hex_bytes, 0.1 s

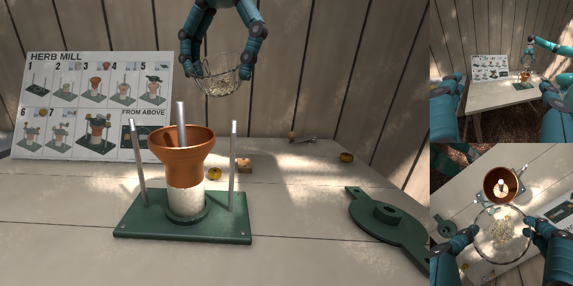R 4 7 316, -9 99 -12, -83 -1 57, 77, tips 0 -48 145, 12 46 147, -12 45 146. L -456 -142 -161, 35 10 93, 94 0 -35, 126, tips 0 75 145, 12 -74 147, -12 -74 147. Base. Head -26 23. Camera 234, 0 39 92, 100 0 0

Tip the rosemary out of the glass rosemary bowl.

800800800800800800825800800800800800800800800800800800800800800800000800800800800800800800800800800800800800800
